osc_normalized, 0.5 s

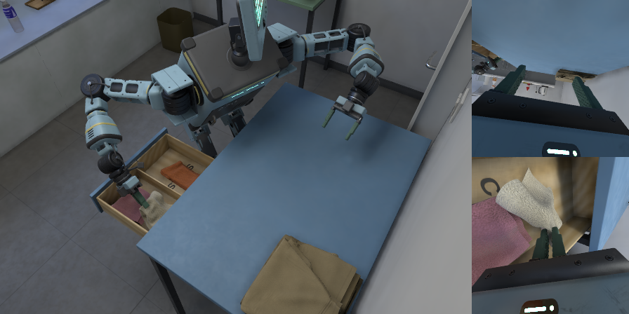R 236 -525 751, 68 18 -71, 65 29 70, 8. L 486 199 937, 19 -77 -61, 97 23 1, 90. Base. Camera 1080 -635 1962, -53 34 -77, 56 83 -3

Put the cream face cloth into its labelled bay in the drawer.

[-0.042, -0.016, -0.036, 0.000, 0.000, 0.000, 0.92, 0.000, 0.000, 0.000, 0.000, 0.000, 0.000, -0.64, 0.000, 0.000, 0.000]
